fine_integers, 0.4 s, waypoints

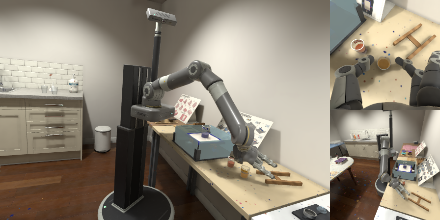R 710 -3 86, 8 70 -71, 100 -10 2, 58, tips 0 -42 176, 30 122 160, 0 39 178, -30 124 157. Base. Camera 797 -1028 516, -51 83 -20, 84 54 10
71007,-303,8606,-18550,-17019,-7893,5811,0,-4220,17594,3034,12191,15953,0,3921,17764,-3034,12450,15687,0,0,0

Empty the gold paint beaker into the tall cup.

70988,-452,7585,-18557,-17017,-7891,5807,0,-4201,17573,3034,12564,15588,0,3961,17770,-3034,12517,15737,26,2,0
